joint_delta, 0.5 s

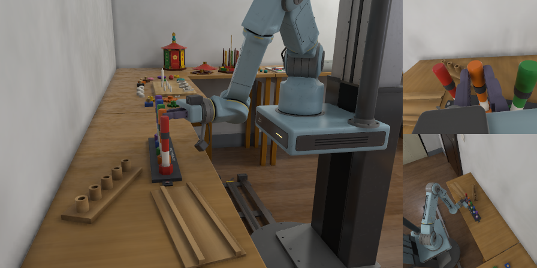R joints -57 55 -27 133 55 -103 55, 537 253 140, 96 27 -2, 27 -96 -1, 19. Torso joints 493. Base. Camera 595 1098 361, -16 -94 -30, -99 17 0

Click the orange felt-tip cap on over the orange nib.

R504521505491511489511481 B500500500
